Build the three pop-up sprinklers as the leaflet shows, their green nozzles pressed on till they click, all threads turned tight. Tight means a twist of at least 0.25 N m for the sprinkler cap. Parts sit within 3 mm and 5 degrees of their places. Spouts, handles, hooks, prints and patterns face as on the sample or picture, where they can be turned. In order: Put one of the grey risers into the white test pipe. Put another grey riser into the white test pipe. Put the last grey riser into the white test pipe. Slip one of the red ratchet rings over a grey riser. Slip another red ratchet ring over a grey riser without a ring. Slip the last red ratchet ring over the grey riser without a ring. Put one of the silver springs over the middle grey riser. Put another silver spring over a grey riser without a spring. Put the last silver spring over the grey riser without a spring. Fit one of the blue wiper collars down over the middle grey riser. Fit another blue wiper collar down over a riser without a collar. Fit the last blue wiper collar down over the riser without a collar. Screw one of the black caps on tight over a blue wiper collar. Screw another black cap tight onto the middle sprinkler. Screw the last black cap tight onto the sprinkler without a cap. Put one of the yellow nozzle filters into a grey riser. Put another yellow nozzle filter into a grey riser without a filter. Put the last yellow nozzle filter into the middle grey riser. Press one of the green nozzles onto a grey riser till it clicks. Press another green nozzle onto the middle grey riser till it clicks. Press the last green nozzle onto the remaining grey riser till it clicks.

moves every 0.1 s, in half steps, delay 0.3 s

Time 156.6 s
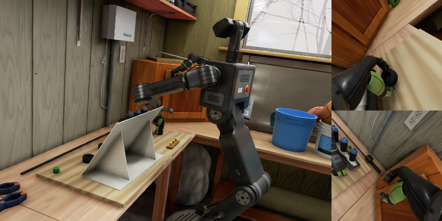C514 R524563718499600500400499509035t515522624i524572626m506572626r490540566l478539560e622532725 L506637662501600500469500405062t515492624i524415625m506415625r490460566l478461560e477561572

Lt500498500i500501500m500501500
Lt501493500i500503500m500502500r500500499l501500499
Lt501488498i499504499m500503499r500500497l501500497
Lt501484498i499508499m500508499
Li499508499r500500497l501500497
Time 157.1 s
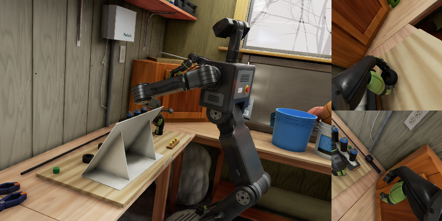C514 R524563718499600500400499509035t515522624i524572626m506572626r490540566l478539560e622532725 L506637662501600500469500405050t515486624i524421625m506420625r490460566l478461560e477561572

Lt501485498i499510499m500508499r500500497l501500497
hold
Lr500500497l500500498
Lr500500497l500500498
L501494498
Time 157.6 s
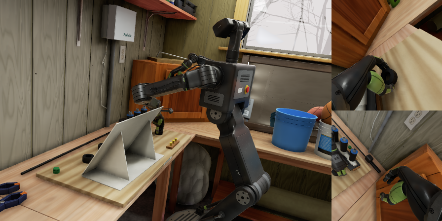C514 R524563718499600500400499509035t515522624i524572626m506572626r490540566l478539560e622532725 L506637662501600500469500405046t515483624i523422625m506422625r491460562l480461555e477561572

L501474498500498500500
L498450499500494500500r499499498l500499499
L494428499500482500500
L489418499500472500500
L482412500500468500500i500508499r500499499l500499499e487466489
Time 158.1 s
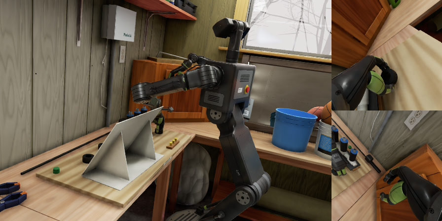C514 R524563718500600500400499509035t515522624i524572626m506572626r490540566l478539560e622532725 L506633662501600500470500405046t515483624i523422625m506422625r491460558l479461553e477560571

L477414502500466500500e487464494
L470416505500466500500
L466420505500466500500m500507498r500498499l500499499
R499496497 L459420506500466500500
L454424508500466500500
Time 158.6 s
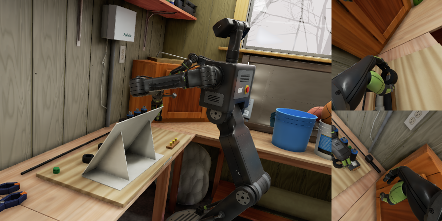C514 R524563718500600500400499509035t515522624i524572626m506572626r490540566l478539560e622532725 L501611663501600500497500400046t515483624i524422625m506422625r490459557l478459551e474552568

L445432511498466499500
L441444511498466499500
L437470511500466500500e498480513
L438502512502468501500
L461530507501480503500
